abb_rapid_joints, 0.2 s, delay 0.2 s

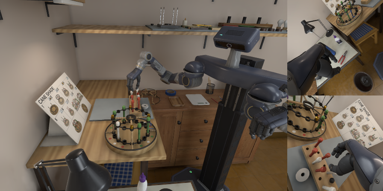R joints 94 76 -50 102 89 -94 -8, 382 -440 167, 1 1 -100, 98 19 1, 28, tips 15 25 124, 24 68 125, 6 68 125, -10 40 66, -22 40 60. L joints 101 83 -30 121 126 -105 0, 248 298 231, 0 -1 -100, -82 57 0, 7, tips 15 -31 125, 15 -62 125, 6 -44 74, -10 -41 66, -21 -39 59. Torso joints 559. Base. Camera 892 497 639, -48 -76 -44, -85 52 3
T_ROB_R: MoveAbsJ [93.7,76.2,-50.3,101.8,88.7,-94.1,-8.2], vmax, fine, tool0;
T_ROB_R: g_MoveTo 27.8;
T_ROB_R: Set_thumb [14.9,25.1,124.2];
T_ROB_R: Set_index [24.1,67.9,125.0];
T_ROB_R: Set_middle [6.0,67.9,125.0];
T_ROB_R: Set_ring [-9.8,39.8,65.9];
T_ROB_R: Set_little [-21.7,39.5,59.7];
T_ROB_L: MoveAbsJ [101.2,83.4,-30.2,121.4,125.8,-105.3,-0.4], vmax, fine, tool0;
T_ROB_L: g_MoveTo 6.9;
T_ROB_L: Set_thumb [15.0,-31.1,124.5];
T_ROB_L: Set_index [15.3,-62.3,125.4];
T_ROB_L: Set_middle [6.5,-43.6,74.4];
T_ROB_L: Set_ring [-10.2,-40.5,65.8];
T_ROB_L: Set_little [-21.5,-38.7,59.2];
Set_torso [558.7];
Set_base [0.0,0.0,0.0];

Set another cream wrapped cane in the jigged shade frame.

T_ROB_R: MoveAbsJ [102.2,74.4,-47.7,94.9,92.5,-98.8,-23.6], vmax, fine, tool0;
T_ROB_R: g_MoveTo 27.7;
T_ROB_R: Set_thumb [15.0,25.8,124.2];
T_ROB_R: Set_index [24.2,67.8,125.0];
T_ROB_R: Set_middle [5.9,68.0,124.9];
T_ROB_R: Set_little [-21.5,39.5,59.7];
T_ROB_L: MoveAbsJ [101.2,83.3,-30.3,121.4,125.7,-105.2,-0.4], vmax, fine, tool0;
T_ROB_L: g_MoveTo 6.7;
T_ROB_L: Set_thumb [15.0,-31.6,124.9];
T_ROB_L: Set_index [14.8,-62.6,125.4];
T_ROB_L: Set_middle [6.5,-43.7,74.5];
T_ROB_L: Set_ring [-10.3,-40.8,65.6];
T_ROB_L: Set_little [-21.2,-38.8,59.2];
